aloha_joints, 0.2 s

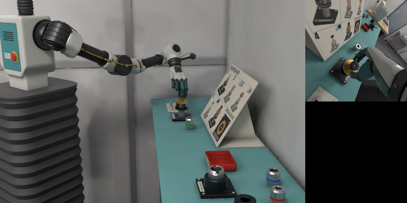R joints 57 8 39 -29 -112 113, 548 -409 126, 1 0 -100, -61 -80 -1, 39, tips 15 20 124, 24 74 126, 6 74 125, -10 40 66, -22 39 60. Torso joints 430. Base. Camera -884 -1444 578, 73 63 -27, 65 -76 -2
[0.996, 0.141, 0.677, -0.513, -1.963, 1.965, 0.41, 0.015, 0.020, 0.124, 0.024, 0.074, 0.126, 0.006, 0.074, 0.125, -0.010, 0.040, 0.066, -0.022, 0.039, 0.060, 0.430, 0.000, 0.000, 0.000]

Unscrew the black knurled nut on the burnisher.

[1.002, 0.142, 0.666, -0.512, -1.962, 1.967, 0.41, 0.015, 0.020, 0.124, 0.024, 0.074, 0.126, 0.006, 0.074, 0.125, -0.010, 0.040, 0.066, -0.021, 0.039, 0.059, 0.430, 0.000, 0.000, 0.000]
